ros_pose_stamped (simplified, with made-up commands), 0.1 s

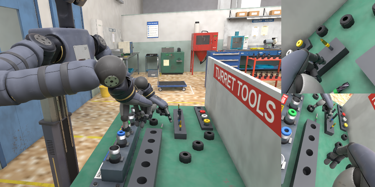R 479 -327 229, 0 0 -100, 26 96 0, 52, tips 15 13 125, 23 80 125, 6 80 126, -10 41 66, -21 39 59. L 490 79 71, 0 0 -100, -100 -1 0, 70, tips 15 11 123, 15 -104 124, 6 -44 75, -10 -40 66, -21 -39 60. Base. Camera 646 -811 494, -27 92 -29, 96 27 -4
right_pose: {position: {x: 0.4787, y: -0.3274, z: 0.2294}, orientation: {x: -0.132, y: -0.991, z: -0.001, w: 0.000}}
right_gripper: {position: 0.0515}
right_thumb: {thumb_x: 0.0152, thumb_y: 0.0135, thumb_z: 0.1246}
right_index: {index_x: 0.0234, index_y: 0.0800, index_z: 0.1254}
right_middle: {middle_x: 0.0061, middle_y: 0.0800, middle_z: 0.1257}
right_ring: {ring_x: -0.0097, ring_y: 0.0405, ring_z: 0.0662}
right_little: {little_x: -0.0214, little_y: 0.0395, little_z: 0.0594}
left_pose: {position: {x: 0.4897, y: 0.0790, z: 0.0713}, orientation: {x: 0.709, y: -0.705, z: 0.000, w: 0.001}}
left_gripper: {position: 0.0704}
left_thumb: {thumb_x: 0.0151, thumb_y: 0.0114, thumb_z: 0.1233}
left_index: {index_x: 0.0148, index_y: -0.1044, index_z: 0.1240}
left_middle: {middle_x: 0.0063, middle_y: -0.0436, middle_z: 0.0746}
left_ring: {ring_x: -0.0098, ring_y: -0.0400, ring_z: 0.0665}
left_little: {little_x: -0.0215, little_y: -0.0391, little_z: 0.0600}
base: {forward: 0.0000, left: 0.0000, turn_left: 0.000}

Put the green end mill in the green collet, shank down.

right_pose: {position: {x: 0.4787, y: -0.3270, z: 0.2295}, orientation: {x: -0.132, y: -0.991, z: -0.001, w: 0.000}}
right_gripper: {position: 0.0517}
right_thumb: {thumb_x: 0.0151, thumb_y: 0.0138, thumb_z: 0.1246}
right_index: {index_x: 0.0234, index_y: 0.0802, index_z: 0.1254}
right_middle: {middle_x: 0.0060, middle_y: 0.0799, middle_z: 0.1257}
right_ring: {ring_x: -0.0097, ring_y: 0.0405, ring_z: 0.0663}
right_little: {little_x: -0.0213, little_y: 0.0389, little_z: 0.0587}
left_pose: {position: {x: 0.4905, y: 0.0801, z: 0.0712}, orientation: {x: 0.586, y: -0.810, z: 0.000, w: 0.001}}
left_gripper: {position: 0.0483}
left_thumb: {thumb_x: 0.0151, thumb_y: -0.0036, thumb_z: 0.1233}
left_index: {index_x: 0.0148, index_y: -0.0884, index_z: 0.1220}
left_middle: {middle_x: 0.0054, middle_y: -0.0437, middle_z: 0.0742}
left_ring: {ring_x: -0.0098, ring_y: -0.0400, ring_z: 0.0667}
left_little: {little_x: -0.0212, little_y: -0.0399, little_z: 0.0596}
